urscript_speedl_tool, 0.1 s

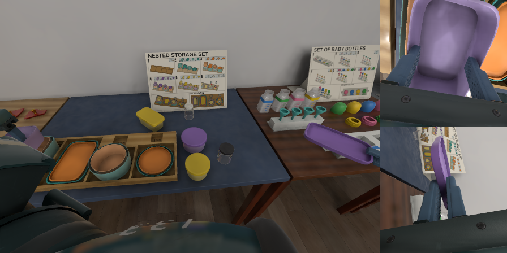R 494 346 256, -77 1 63, 0 -100 1, 10. L -586 388 335, 1 100 0, 99 -1 10, 63. Base. Head 24 43. Camera 521, 0 68 73, 100 0 0

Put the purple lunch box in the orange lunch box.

speedl(in_tool([0.000, 0.000, 0.000, 0.00, 0.00, 0.00]), a=5) # right
rq_move(255) # right
speedl(in_tool([-0.001, -0.027, 0.027, 0.00, 0.00, 0.03]), a=5) # left
rq_move(85) # left
set_base([0.000, 0.000, 0.00])
set_head([0.00, 0.00])
